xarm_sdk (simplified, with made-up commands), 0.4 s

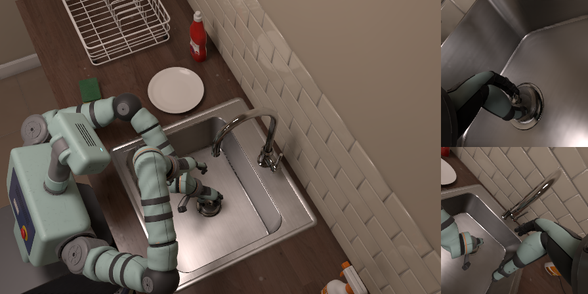R 476 -185 392, 0 0 -100, 100 0 0, 81, tips 13 -10 103, 18 89 104, 3 90 105. L 572 -152 19, 0 0 -100, -94 35 0, 30, tips 12 -18 104, 18 -61 105, 4 -61 105. Camera 247 -764 1689, 24 42 -88, 89 -45 3
right.set_servo_cartesian([476.3, -184.7, 391.6, -179.9, 0.0, 90.0])
right.set_gripper_position(850)
right.move_thumb(12.6, -10.3, 103.3)
right.move_index(17.8, 89.0, 104.3)
right.move_middle(3.4, 89.6, 105.3)
left.set_servo_cartesian([572.1, -152.2, 18.7, -179.9, -0.2, -110.2])
left.set_gripper_position(316)
left.move_thumb(12.5, -18.0, 104.3)
left.move_index(17.6, -60.5, 105.0)
left.move_middle(3.6, -60.7, 105.0)

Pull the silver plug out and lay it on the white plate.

right.set_servo_cartesian([479.0, -185.7, 390.8, -179.8, -0.1, 90.0])
left.set_servo_cartesian([572.8, -152.0, 20.5, -180.0, 0.1, -110.2])
left.set_gripper_position(393)
left.move_thumb(13.5, -14.7, 105.3)
left.move_index(17.6, -64.3, 105.1)
left.move_middle(2.6, -63.7, 105.0)
